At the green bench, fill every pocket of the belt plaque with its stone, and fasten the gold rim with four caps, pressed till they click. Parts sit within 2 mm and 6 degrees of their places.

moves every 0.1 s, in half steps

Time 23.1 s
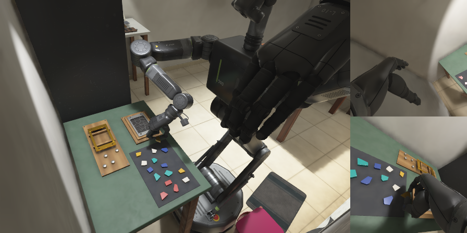C541 R488677422497600499404497474006t518531607i518561609m506544564r490542558l478541552e466601485 L532543310500600500585500552096t515512623i521394624m504394625r487393622l472396602e611539349

R437498594500474500500e489486653
R434498596500476500500e501478661
R437502594500476500500
R440508591500476500500e534494652
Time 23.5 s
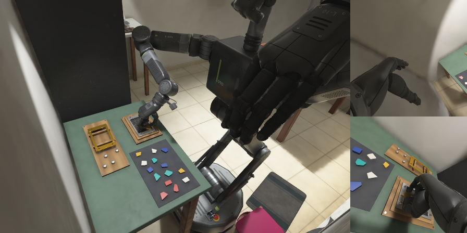C541 R475677441498600499410497457006t518531607i518561609m506544564r490542558l478541552e465597517 L532544310500600500585500552096t515512623i521394624m504394625r487393622l472396602e611540349

R450514574500480500500e541518631
R462518557500486500500e538526599
R478516532500492502500e523518551
R491512512e508508518
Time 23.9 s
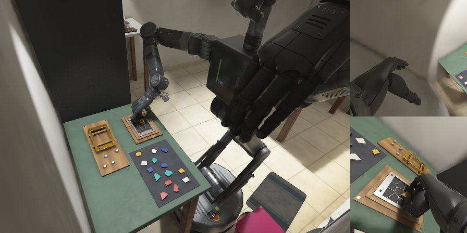C541 R466680453497600498415497447006t518532607i518561609m506544564r490542558l478541552e473601538 L533543311500600500585500552096t515512623i521394624m504394625r487393622l472396602e611539349

Re500500502
R500502500
hold
hold
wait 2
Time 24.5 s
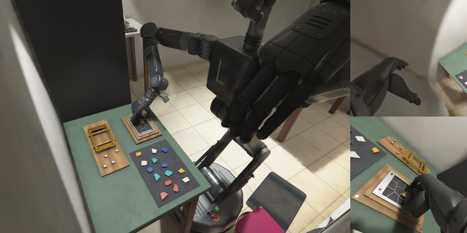C541 R466681453497600498415497447006t518531607i518561609m506544564r490542558l478541552e473601538 L533543311500600500585500552096t515512623i521394624m504394625r487393622l472396602e611539349

hold
R500500498
hold
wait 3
R500500502500502500500
